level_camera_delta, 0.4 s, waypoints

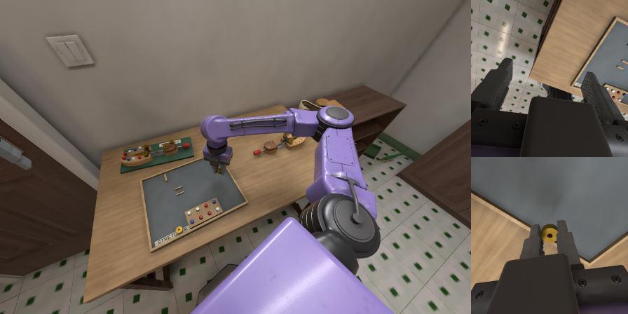R -63 510 377, -1 100 0, -97 -1 25, 22. L -533 284 198, 0 100 0, 78 0 63, 94. Base. Head -39 49. Camera 601, 0 75 66, 100 0 0

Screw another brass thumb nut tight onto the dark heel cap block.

R634502607501446499478 L500500500500500500500 B500500500 E500500
